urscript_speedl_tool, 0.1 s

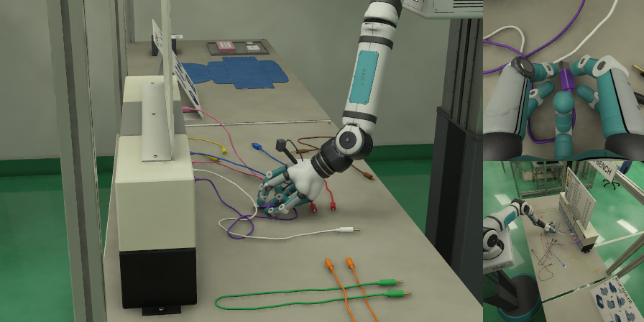R 67 700 1586, -75 66 11, 61 61 50, 33, tips 0 -25 147, 26 -8 146, 16 22 142, 13 -17 93, -19 -8 146. Base. Camera 716, 0 35 94, 100 0 0

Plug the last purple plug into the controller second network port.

speedl(in_tool([0.000, 0.000, 0.000, 0.00, 0.00, 0.00]), a=5)
rq_move(193)
set_thumb([0.000, 0.000, 0.000])
set_index([0.000, 0.000, 0.000])
set_middle([-0.004, -0.032, 0.000])
set_ring([0.000, 0.000, 0.000])
set_little([0.050, 0.014, -0.012])
set_base([0.000, 0.000, 0.00])
